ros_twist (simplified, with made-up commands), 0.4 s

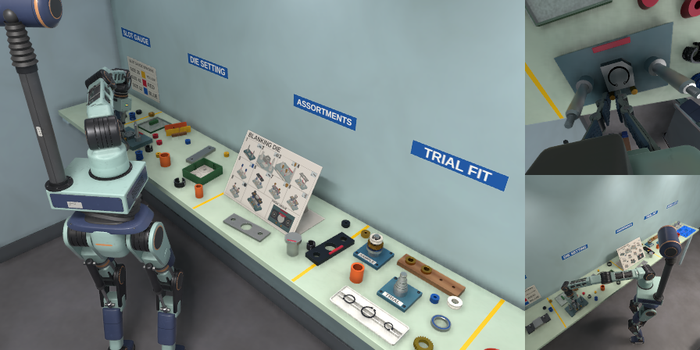R 646 232 49, -18 13 -98, -58 -81 0, 12. Base. Camera -1301 -688 1089, 84 9 -53, 11 -99 0

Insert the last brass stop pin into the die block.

twist: {linear: {x: 0.000, y: 0.000, z: 0.010}, angular: {x: 0.00, y: 0.00, z: 0.00}}
gripper: {position: 0.000}
cmd_vel: {linear: {x: 0.000, y: 0.000}, angular: {z: 0.000}}
